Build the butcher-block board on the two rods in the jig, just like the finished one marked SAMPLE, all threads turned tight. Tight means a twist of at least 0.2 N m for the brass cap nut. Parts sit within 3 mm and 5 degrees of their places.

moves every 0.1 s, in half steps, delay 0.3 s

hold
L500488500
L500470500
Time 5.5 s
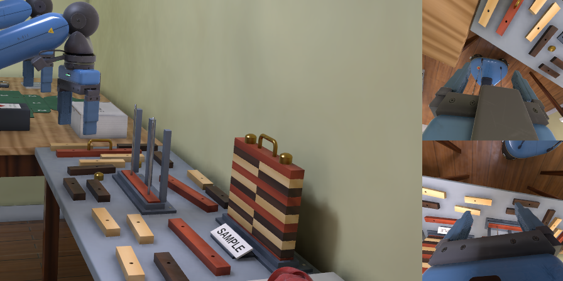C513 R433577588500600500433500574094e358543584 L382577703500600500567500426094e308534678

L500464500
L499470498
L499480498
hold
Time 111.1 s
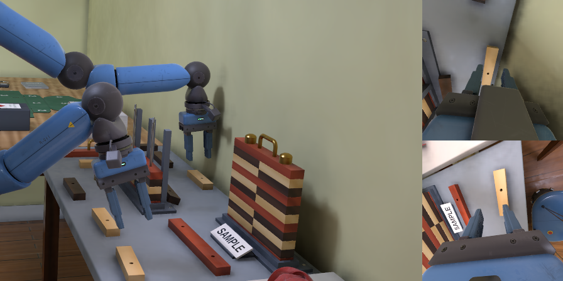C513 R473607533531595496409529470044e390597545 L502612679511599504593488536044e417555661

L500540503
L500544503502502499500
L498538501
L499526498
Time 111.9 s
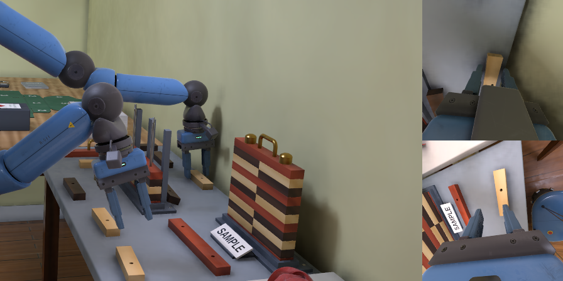C513 R473607533531595496409529470044e390597545 L502626679511599505593488535044e418554662

hold
hold
L500500500500500500460
L500500500500500500460
L500498500500500500460
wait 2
L499500498500500500465
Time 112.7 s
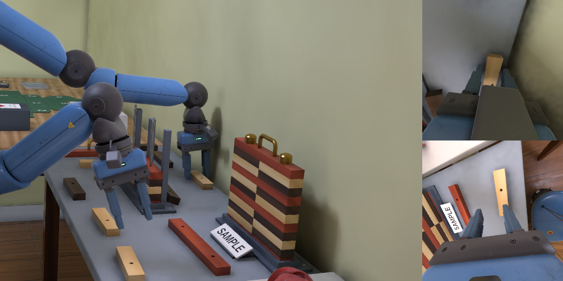C513 R473607533531595496409529470044e390597545 L502626679511599505593488535044e418554662

hold
hold
hold
hold
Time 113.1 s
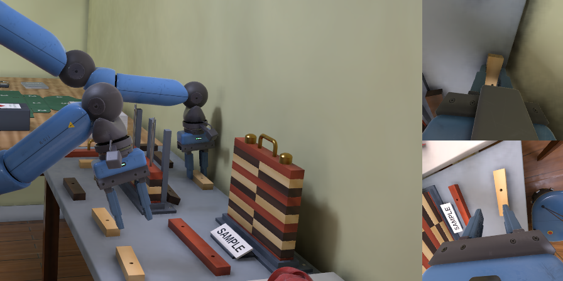C513 R473607533531595496409529470044e390597545 L502626679511599505593488535030e418554662

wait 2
R500498500
R500492500e500492500 L500494500e498494501
R500482500e500482500 L500482500e498484501
R500472500e498472501 L500470500e498472501
R497464500e500464500 L498462501e498464501
R497454500e503460500 L498454501e498464501
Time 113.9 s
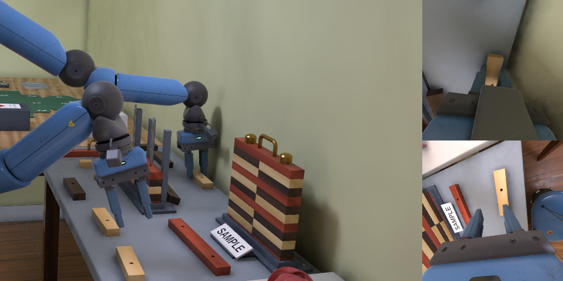C513 R473605533531595496409529470044e390596545 L502624679511599505593488535030e418553662

R500450500e507460499 L500448500e497464500
R500454500e504460499 L499454498e497464500
R500460500e500460500 L499460498e500460500
R500462500e500460500 L500462500e500458500
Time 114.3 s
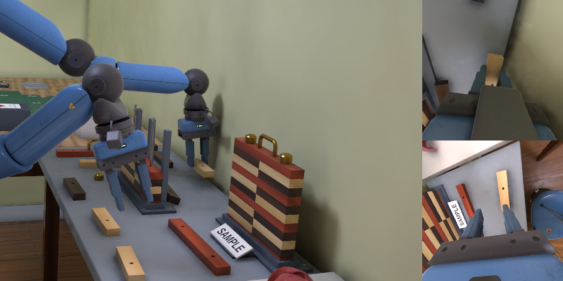C513 R473597533531595496409529470044e390590545 L502615680511599505593488535030e417547662

R500460500e500460500 L500458500e500460500
R499462498e500460500 L500460500e498460501
R499460498e500460500 L500460500e498462501
R500462500e500460500 L500462500e498462501
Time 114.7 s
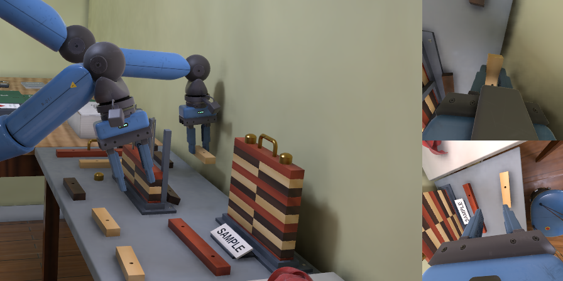C513 R473587533531595496409529470044e391578545 L502605679511599505593488535030e417536662

R500460500e500460500 L500460500e498462501
R498462501e500460500 L500460500e498462501
R500462500e497462500 L500462500e500462500
R500462500e500462500 L497462500e498462501
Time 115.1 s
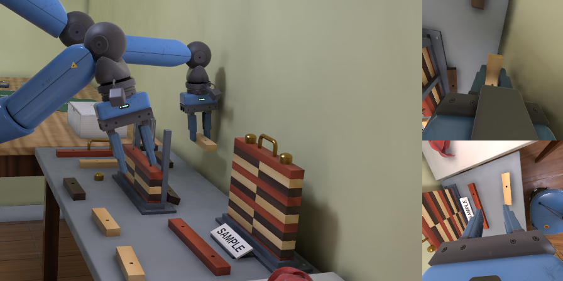C513 R473579533531595496409529470044e391572545 L502598679511599505593488535030e417529662

R500460500e500460500 L499460498e498462501
R500460500e500460500 L500460500e500460500
R499462498e498460501 L500462500e500460500
R499460498e500460500 L500460500e498462501
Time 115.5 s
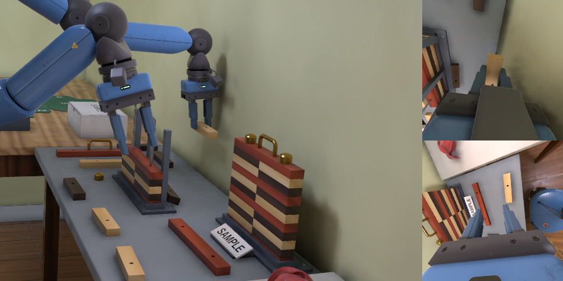C513 R473570533531595496409529470044e391563545 L502589679511599505593488535030e417521662

R498460501e500460500 L500460500e498462501
R498460501e500460500 L500460500e500462500
R500466500e496462501 L500464500e500460500
R500476500e490462501 L500474500e501458502
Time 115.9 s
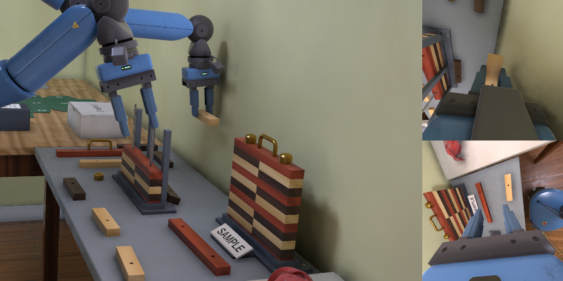C513 R473560533531595496409529470044e391552545 L502579679511599505593488535030e417510662

R499486498e493476501 L499486498e501472502
hold
L500498500
hold
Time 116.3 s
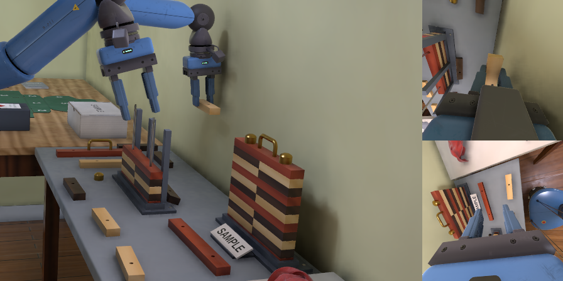C513 R473555533531595496409529470044e390545545 L502573679511599505593488535030e418502662

hold
hold
L491496489
L479494473
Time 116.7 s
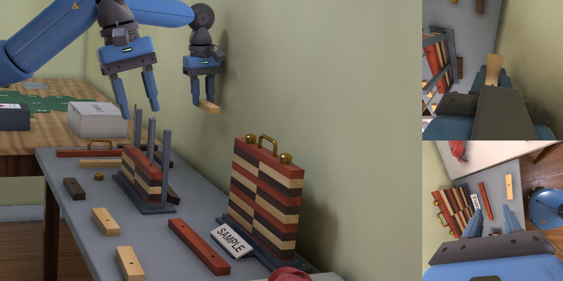C513 R473555533531595496409529470044e390545545 L502574679511599505593488535030e418502662

L459492451
L443488430
L430488412501500502500
L424486405
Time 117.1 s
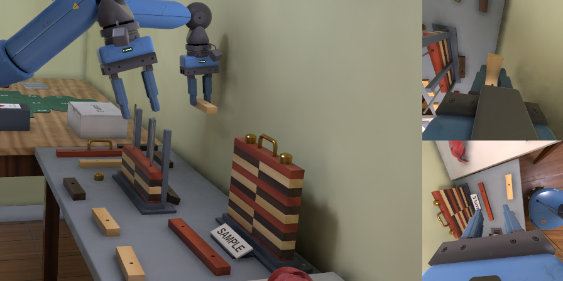C513 R473555533531595496409529470044e390545545 L499573675511599505593488535030e415507660

L422486403501500502500
L425486403503500500500
L428488403503498500500
L432490408502498499500
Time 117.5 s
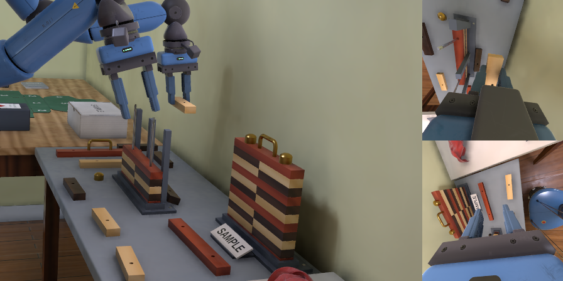C513 R473555533531595496409529470044e390545545 L484570656511599506593487535030e400524651

L441496418502498499500
L455502433502498499500
L470504454502498499500
L483504475502500499500
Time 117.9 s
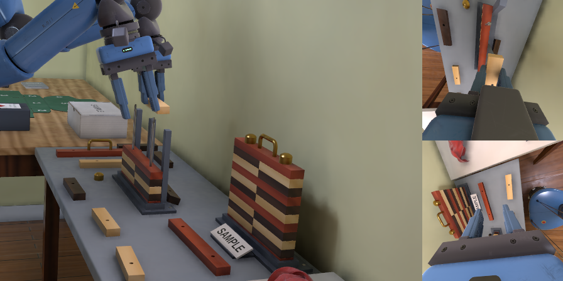C513 R473555533531595496409529470044e390545545 L469567635513599508592485536030e387533642

L494504490
hold
L500498500
hold
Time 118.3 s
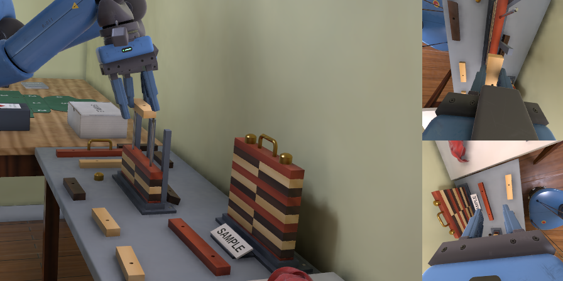C513 R473555533531595496409529470044e390545545 L463568626514599509592484536030e381536638

hold
hold
L507500502
L517500507
L522500510
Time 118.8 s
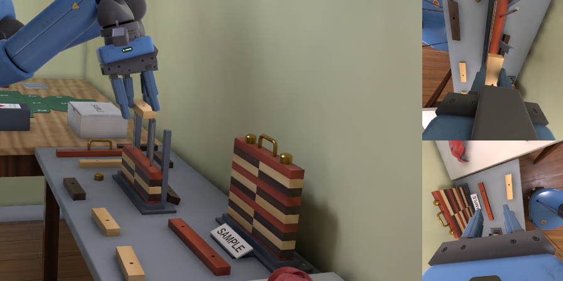C513 R473555533531595496409529470044e390545545 L463568626514599509592484536030e381536638

L522502510
L518502508
L512504505
L504504502500498500500
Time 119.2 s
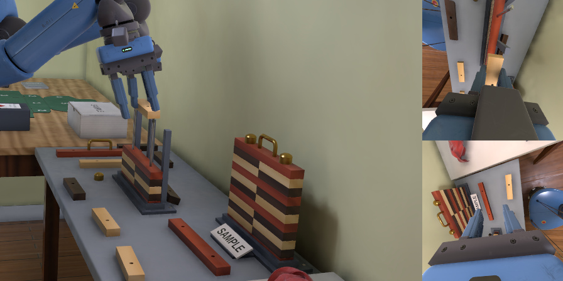C513 R473555533531595496409529470044e390545545 L466569627514599509592484536030e383535638

L500504500
L500506500
L500510500
L499512498
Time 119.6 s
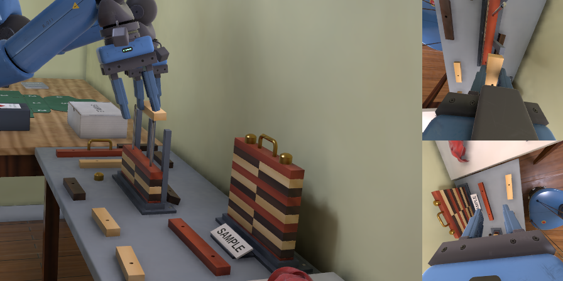C513 R473555533531595496409529470044e390545545 L469570629513599509592484537030e386534638

L497514497
L497516497
L499516496
R500500500 L500518497497502500500
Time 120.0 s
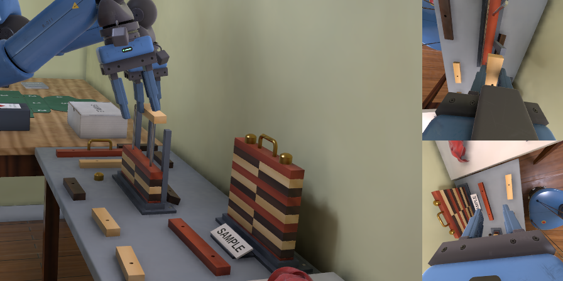C513 R473555533531595496409529470044e390545545 L469572629513599510592484537030e385534638

L502520499494502500500
L502514499494500500500
hold
hold
